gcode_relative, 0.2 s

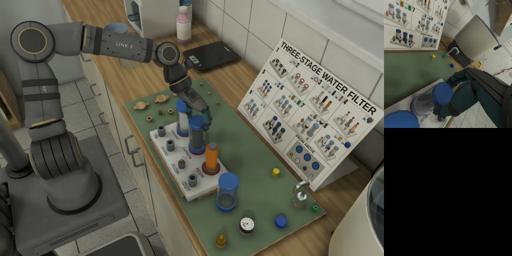R 446 0 169, 0 0 -100, 34 -94 0, 49, tips 12 8 104, 18 69 105, 3 69 105. Base. Camera 133 -571 822, 32 61 -72, 89 -46 -1

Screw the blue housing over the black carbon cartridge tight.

G91 G1 X0.0 Y0.1 Z-0.6 A0.0 B0.0 C-22.9 S33.6
M100 (index) 0.6 1.0 0.1
